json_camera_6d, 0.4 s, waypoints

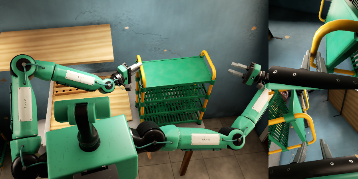R 508 -112 1323, -91 -35 21, 9 -67 -74, 36. L 27 -120 1303, 77 -50 39, 3 64 77, 15. Base. Camera 1363, 0 -66 -75
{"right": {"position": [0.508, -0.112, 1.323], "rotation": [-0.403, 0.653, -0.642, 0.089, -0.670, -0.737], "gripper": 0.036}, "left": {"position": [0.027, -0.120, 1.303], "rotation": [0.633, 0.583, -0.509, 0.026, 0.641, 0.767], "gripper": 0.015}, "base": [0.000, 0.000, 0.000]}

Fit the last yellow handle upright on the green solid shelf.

{"right": {"position": [0.509, -0.113, 1.326], "rotation": [-0.402, 0.651, -0.644, 0.090, -0.672, -0.735], "gripper": 0.036}, "left": {"position": [0.028, -0.126, 1.299], "rotation": [0.626, 0.597, -0.502, -0.008, 0.649, 0.761], "gripper": 0.000}, "base": [0.000, 0.000, 0.000]}
